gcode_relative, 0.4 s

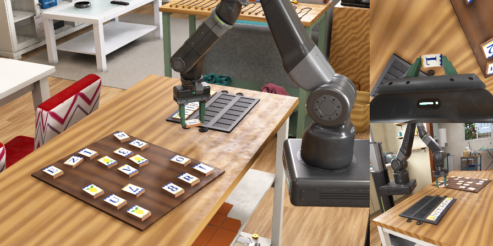R 458 -217 69, 0 0 -100, 92 39 1, 55. Camera 353 1395 834, 7 -90 -43, -100 -7 -2

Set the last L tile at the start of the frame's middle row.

G91 G1 X-11.0 Y-56.7 Z-0.3 A-0.1 B0.3 C-16.4 S41.6
